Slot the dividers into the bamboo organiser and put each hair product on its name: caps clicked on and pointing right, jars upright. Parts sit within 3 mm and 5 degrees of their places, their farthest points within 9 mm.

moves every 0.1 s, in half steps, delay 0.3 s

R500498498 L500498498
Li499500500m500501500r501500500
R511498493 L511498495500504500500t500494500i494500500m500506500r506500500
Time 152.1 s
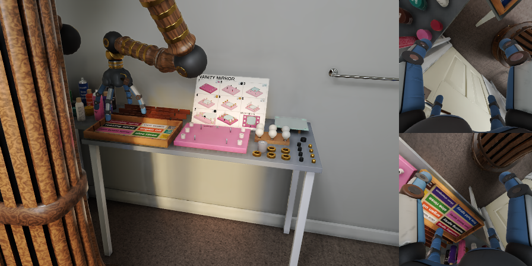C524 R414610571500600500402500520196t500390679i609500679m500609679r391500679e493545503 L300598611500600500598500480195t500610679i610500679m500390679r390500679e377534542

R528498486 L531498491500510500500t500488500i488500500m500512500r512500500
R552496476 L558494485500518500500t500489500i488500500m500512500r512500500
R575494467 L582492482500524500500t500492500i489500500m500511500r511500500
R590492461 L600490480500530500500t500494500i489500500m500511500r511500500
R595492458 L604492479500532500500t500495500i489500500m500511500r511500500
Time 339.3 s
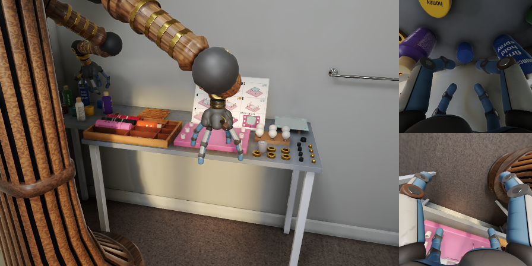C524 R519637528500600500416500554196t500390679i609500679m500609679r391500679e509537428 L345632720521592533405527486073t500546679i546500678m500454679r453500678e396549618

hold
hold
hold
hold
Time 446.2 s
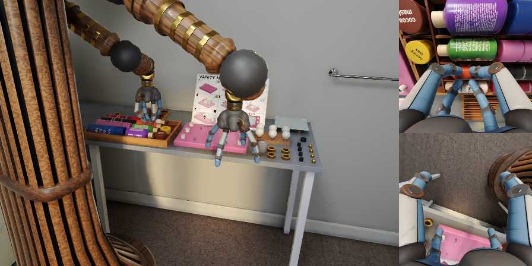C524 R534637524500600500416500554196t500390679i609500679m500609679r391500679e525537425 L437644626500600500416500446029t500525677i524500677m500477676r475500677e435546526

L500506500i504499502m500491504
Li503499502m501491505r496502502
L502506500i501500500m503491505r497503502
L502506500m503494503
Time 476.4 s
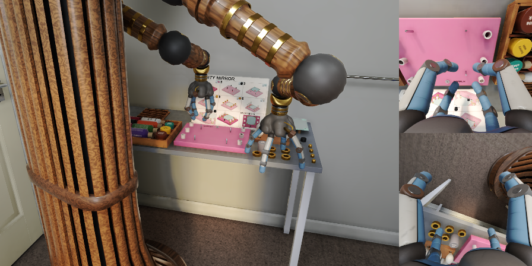C524 R576638514500600500416500555196t500390679i609500679m500609679r391500679e566537415 L505632610500600502415501447055t500537679i537500679m500462679r462500679e481536511

B504491500
hold
hold
hold
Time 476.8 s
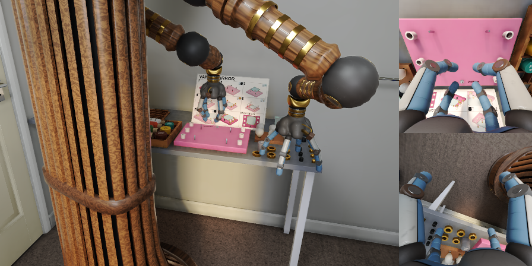C524 R588638511499600500416500555196t500390679i609500679m500609679r391500679e579537412 L517632607500600502415501447055t500537679i537500679m500462679r462500679e494536507

hold
hold
hold
hold
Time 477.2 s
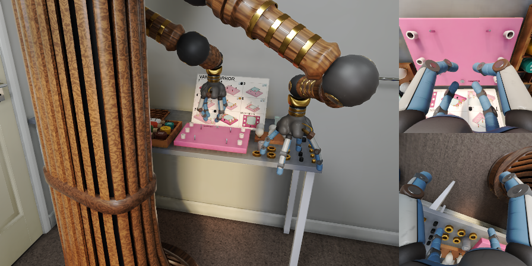C524 R589637511500600500416500555196t500390679i609500679m500609679r391500679e580537412 L518632608500600502415501447055t500537679i537500679m500462679r462500679e494536508

hold
hold
L514498488t500502500i502500500m500499500r498500500
L536498474
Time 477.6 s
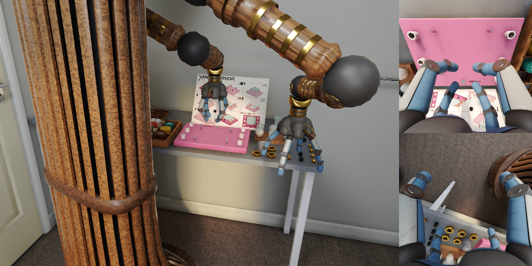C524 R590638511500600500416500555196t500390679i609500679m500609679r391500679e580537412 L519632607500600502415501447055t500537679i537500679m500462679r462500679e495536508

L560498458i502500500
L575500448m500499500e504482485
L584500442498500500500e506478489
L588500441e505484493
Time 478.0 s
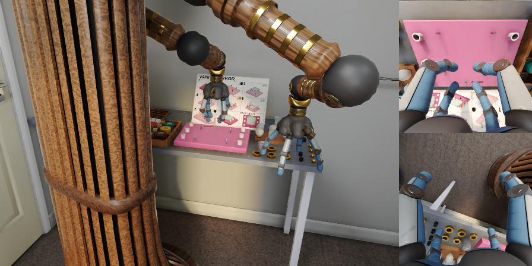C524 R589637511500600500416500555196t500390679i609500679m500609679r391500679e580537412 L523632605500600502415501447057t500538679i538500679m500462679r461500679e494535506

L588498441e503488493
L588498441e506486501
L588498439e507488505
L588500439497500496500e508490513
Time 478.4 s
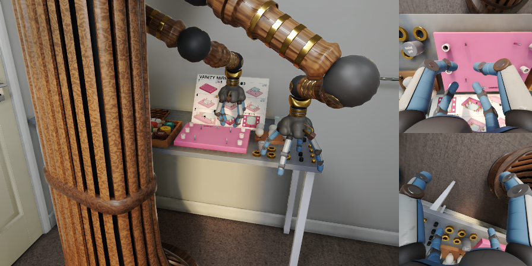C524 R589637511500600500416500555196t500390679i609500679m500609679r391500679e580537412 L541632592499600501415500447058t500539679i539500679m500461679r461500679e495532503

L584506442e510494523
L577510449e511498531
L551520464
L525524482
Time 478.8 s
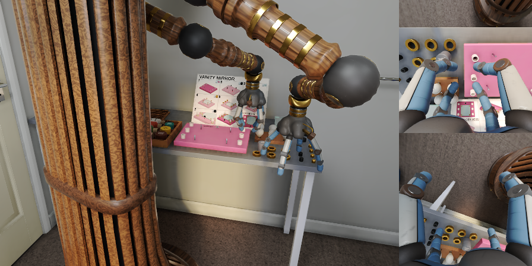C524 R589637511500600500416500555196t500390679i609500679m500609679r391500679e580537412 L559632581499600501415500447059t500539679i539500679m500461679r461500679e496529504

L507516493
L500504498
L496498501
hold
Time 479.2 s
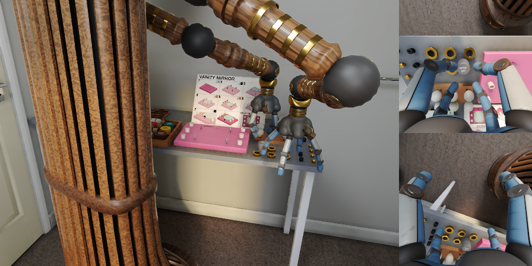C524 R589638511500600500416500555196t500390679i609500679m500609679r391500679e580537412 L573636571499600501415500447059t500539679i539500679m500461679r461500679e498530509

hold
hold
hold
L500512502
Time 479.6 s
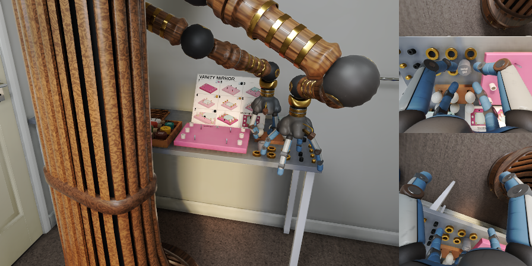C524 R589637511500600500416500555196t500390679i609500679m500609679r391500679e580537412 L574638571500600500415500447059t500539679i539500679m500461679r461500679e498530509

L503528504
L501536504
L500536502
L498532500
L498526500t500497500i497500500m500503500r504500500
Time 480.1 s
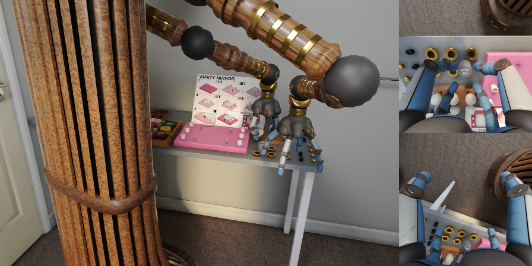C524 R589637511500600500416500555196t500390679i609500679m500609679r391500679e580537412 L575641571500600500415500447059t500539679i539500679m500461679r461500679e497532512

L498514498t500495500i495500500m500506500r506500500
L496504499500498500500
Lt500495500i495500500m500506500r506500500
Lt500495500i495500500m500506500r506500500
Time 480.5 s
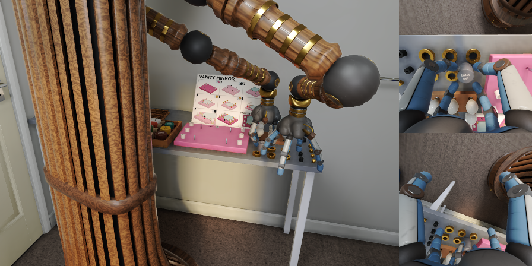C524 R589637511500600500416500555196t500390679i609500679m500609679r391500679e580537412 L576648572500600500415500447058t500538679i539500679m500461679r461500679e497536516

Lt500495500i495500500m500506500r506500500
Lt500495500i495500500m500506500r506500500
Lt500501500i495500500m500501499r501500499
Lt500498499i497500499m499505498r505500498
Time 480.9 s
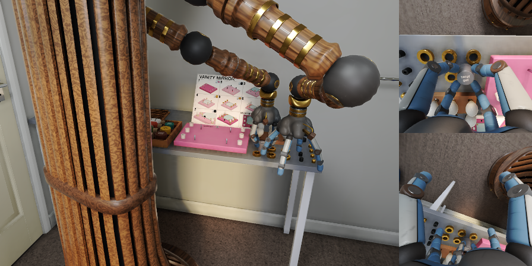C524 R589637511500600500416500555196t500390679i609500679m500609679r391500679e580537412 L575649572500600500416500446044t500532679i533500679m500468679r468500679e496537517

Lt500493497i492500496m499510495r510500495
Lt500490495i488500493m500515493r516500493
Li488500494
Lt500491496
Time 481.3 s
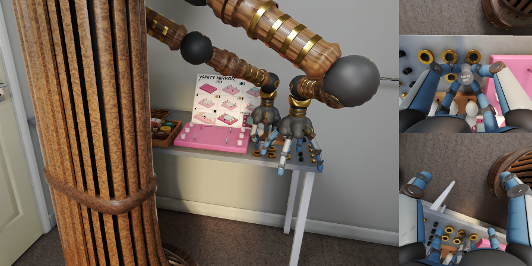C524 R589637511500600500416500555196t500390679i609500679m500609679r391500679e580537412 L575649572500600500416500446041t500531679i530500680m501470680r470500680e496536517

Lm499514494
Lr514501494
L496496499
L496494499
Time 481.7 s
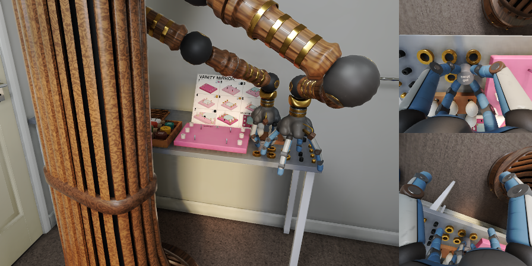C524 R589637511500600500416500555196t500390679i609500679m500609679r391500679e580537412 L575649572500600500416500446038t500529678i529500678m501471679r472500679e496537517

hold
hold
hold
L496478501e508484499
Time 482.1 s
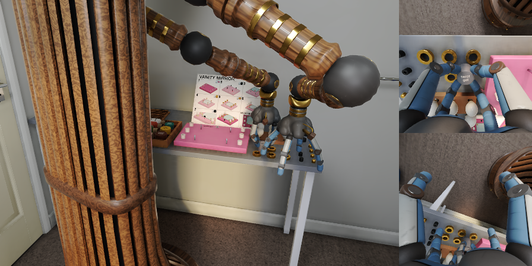C524 R589637511500600500416500555196t500390679i609500679m500609679r391500679e580537412 L575649572500600500416500446038t500529679i529500678m501472679r471500679e496536516

L496454501
L498424498
L490408502t500490496i487500494m499514494r516500493
L464416518t500490495i486500493m499515493r516500492e506462465
